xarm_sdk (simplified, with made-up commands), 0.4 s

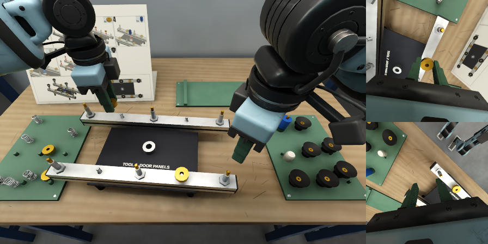R 368 -116 1016, 0 0 -100, -78 63 0, 43. L 518 183 983, 0 0 -100, 100 8 0, 28. Base. Head 0 50. Camera 200 -1 1282, 65 0 -76, 0 -100 0
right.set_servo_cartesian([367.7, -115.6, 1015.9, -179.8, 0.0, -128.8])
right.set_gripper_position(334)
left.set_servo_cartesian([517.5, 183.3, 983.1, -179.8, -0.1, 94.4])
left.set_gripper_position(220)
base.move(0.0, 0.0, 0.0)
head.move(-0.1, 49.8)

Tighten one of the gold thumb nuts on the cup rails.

right.set_servo_cartesian([351.1, -32.4, 1006.3, -180.1, 0.3, -112.4])
left.set_servo_cartesian([518.0, 169.7, 965.8, -180.3, 0.0, 97.9])
left.set_gripper_position(0)
